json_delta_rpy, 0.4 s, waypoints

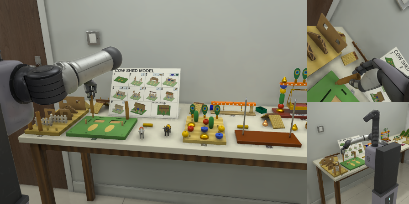R 605 -27 911, 0 -1 -100, 100 0 0, 11, tips 12 27 104, 20 51 105, 5 51 105, -8 36 47. Base. Camera -568 -608 1296, 93 19 -32, 19 -98 -3

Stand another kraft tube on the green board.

{"arm": {"position": {"x": 0.7, "y": -0.9, "z": -8.2}, "rotation": {"roll": -0.1, "pitch": -0.1, "yaw": 0.0}, "grip": 0.00, "thumb": {"thumb_x": -0.2, "thumb_y": 9.2, "thumb_z": -2.5}, "index": {"index_x": -0.8, "index_y": -4.5, "index_z": -1.5}, "middle": {"middle_x": -0.1, "middle_y": -4.5, "middle_z": -1.6}, "ring": {"ring_x": 0.0, "ring_y": 0.0, "ring_z": -0.1}}, "base": {"forward": -0.1, "left": -0.4, "turn_left": 0.0}}
